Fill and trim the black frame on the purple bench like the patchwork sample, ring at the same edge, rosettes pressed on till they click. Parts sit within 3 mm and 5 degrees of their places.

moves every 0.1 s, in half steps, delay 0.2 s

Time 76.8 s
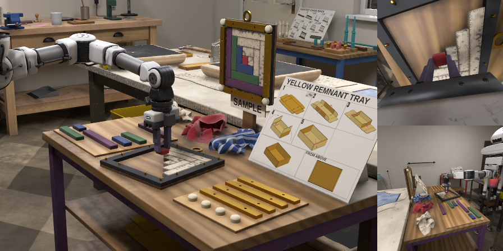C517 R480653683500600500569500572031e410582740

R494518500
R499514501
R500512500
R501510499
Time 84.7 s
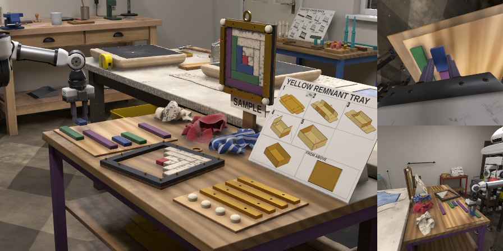C517 R397655774500600501583499556031e312582749

R566474430499526501500e546494521
R569480427500530500500
R569482427500534500500
R566488430499536499500
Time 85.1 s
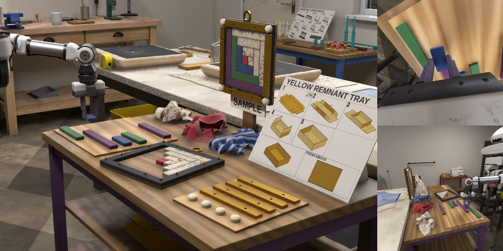C517 R410648761500600501591500541031e320579752

R563492432499536499500
R563494435500536500500
R561496437500536500500
R557498438500534500500
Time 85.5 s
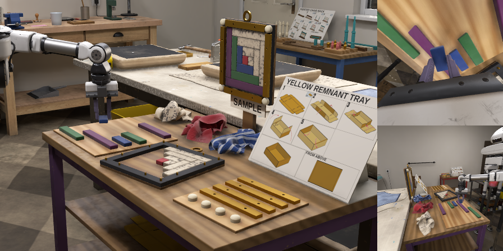C517 R423646747500600501598500518031e334577756

R557498438499534499500
R558498439499536499500
R558500439500536500500
R558504436500534500500
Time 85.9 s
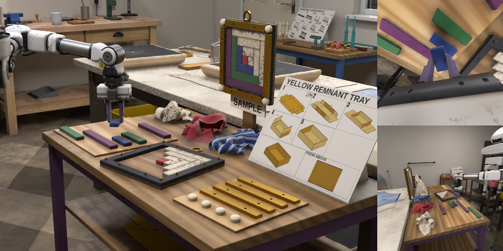C517 R436645733500600501600500491031e350577759

R560504435500534500500
R561506434500536500500
R564508431500536500500e589516482
R567510428499534499500
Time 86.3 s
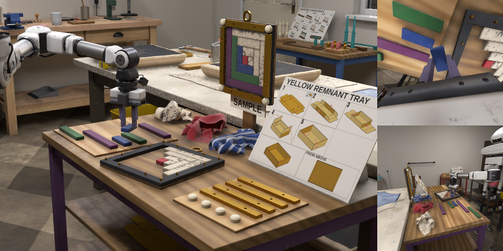C517 R451646718500600501592500462031e368578758

R569512427499532499500
R564516431500526500500
R557518438500522500500
R545518451500516500500
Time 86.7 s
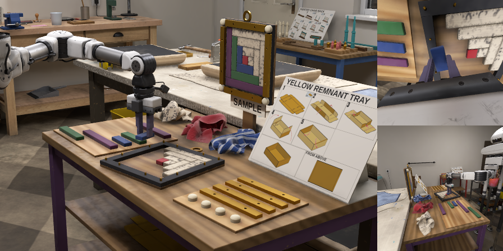C517 R464648704500600500581500442031e388581753

R534516464500510500500
R524514476
R514510485
hold
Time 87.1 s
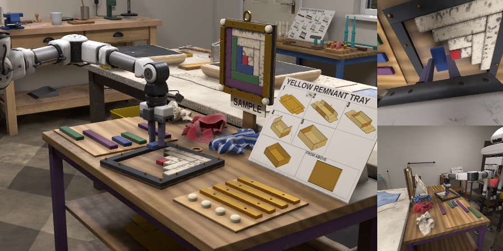C517 R475652693499600500573500431031e402583746

hold
hold
hold
hold
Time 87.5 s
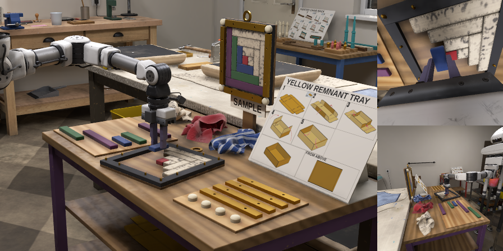C517 R476653691500600500573500432031e404584744

R497506500501502499500
R496510501
R493516501501500499500
R493520501501500499500
R496518501
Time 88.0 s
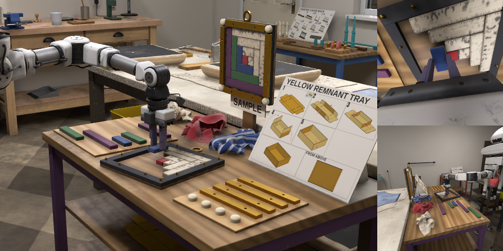C517 R476654692500600501572500431031e404585745

R500514500
R500512500
R500510500
R503510500
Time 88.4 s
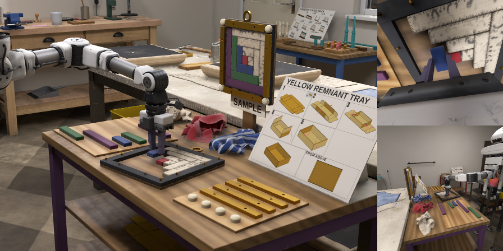C517 R475658692501600501572500431031e403586745

R506512500
R508510500
R508504500
hold
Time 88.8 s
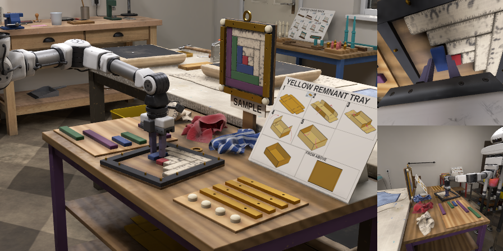C517 R475660692501600501572500431031e404587745

R501500501500500500510
R500500500500500500507
hold
hold
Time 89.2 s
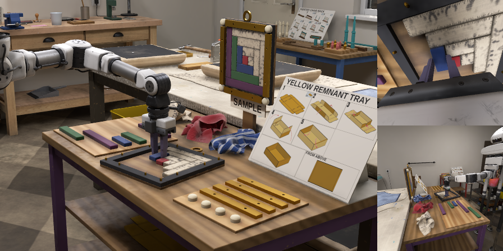C517 R477661692501600501572500431032e405588744

hold
hold
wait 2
R500492500
R499482501
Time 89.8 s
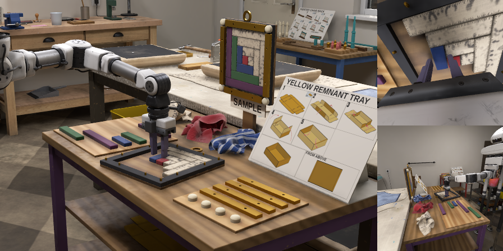C517 R477661692501600501572500431038e405588744

R494468508500496500500
R488458516500490500500
R476460530500480500500
R468466542500472500500
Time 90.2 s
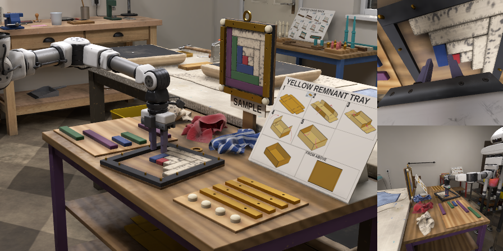C517 R476656693501600501574500433038e404586745

R465476545499466501500
R465482545499464501500
R464488543500464500500
R465492542500462500500e455500519
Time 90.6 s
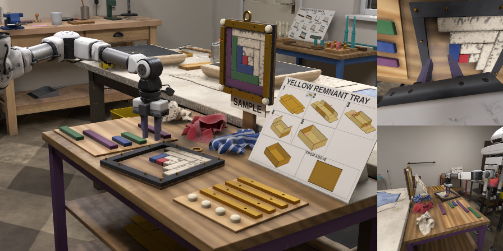C517 R469649702500600501587500451038e395581750

R468494539499462501500
R471496540499464501500
R470498538500464500500
R470500538500462500500
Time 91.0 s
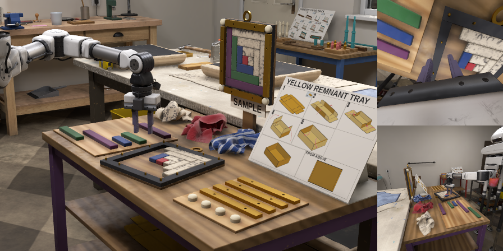C517 R462647710500600501596500474038e384580754

R470500538500462500500
R470502538500464500500
R468502539499464501500
R468504542499462501500
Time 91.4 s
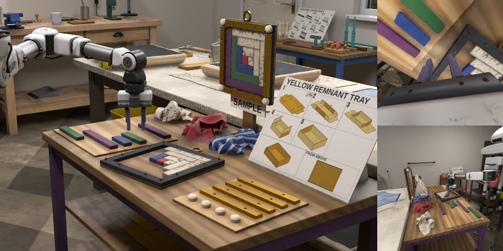C517 R454647719500600501600500505038e375579757

R467506544500462500500
R465508545500464500500
R465510545500466500500
R465514545500468500500
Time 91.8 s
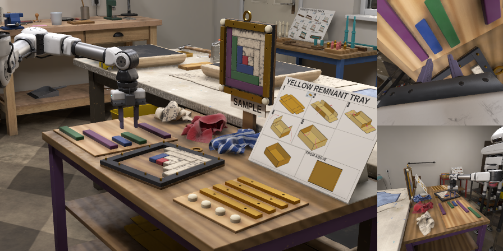C517 R448648727500600500595500530038e364579758

R468518539500474500500
R473518533500480500500
R482516525500488500500
R488512516500494500500
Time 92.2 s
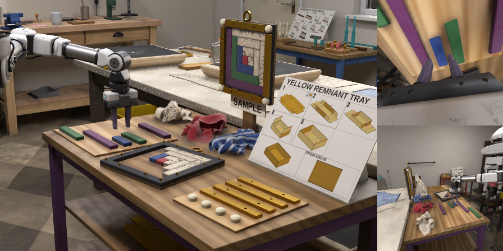C517 R441651737500600500586500552038e354580759

R495508507
hold
R500500500
hold
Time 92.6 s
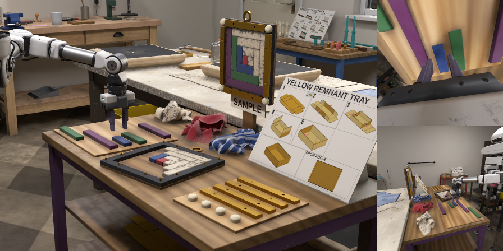C517 R438654740500600500582500557038e351581759

hold
R503502494
R506508489
R511518482
R514526479503500500500
R509530486
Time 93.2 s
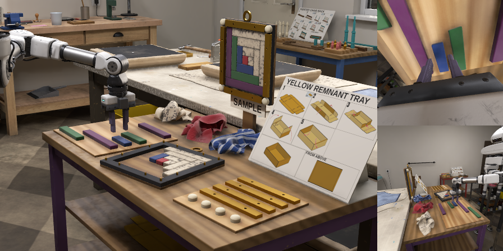C517 R439655739500600500582500557038e352581759

R503530494
R501524499
R501516499
hold
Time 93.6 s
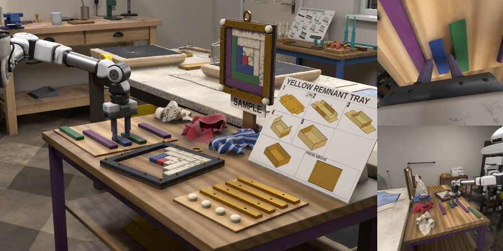C517 R440661736500600501582499557038e355584759

hold
R499500501500500500462
hold
R500500500
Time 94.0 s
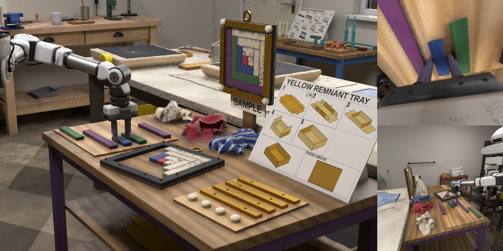C517 R440663736500600501582499557038e356585759

hold
hold
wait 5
R500492500
R500484500
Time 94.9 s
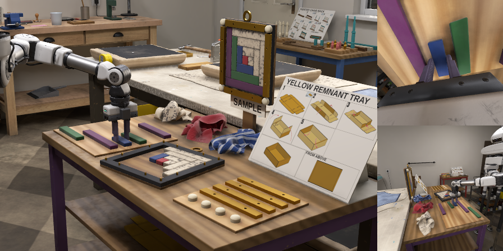C517 R440663736500600501582499557031e356585759

R502470496
R506458489
R517452471500498500500
R528454450499496501500
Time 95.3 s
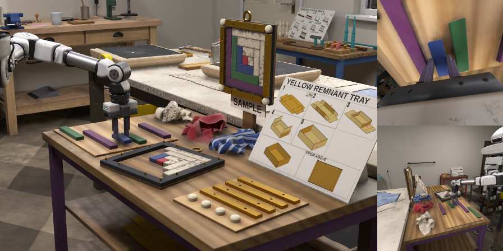C517 R440660736500600501582499557031e355583759

R540462431499494501500
R545470419500492500500
R548480413499490499500e579498486
R550488412499490499500e583506482
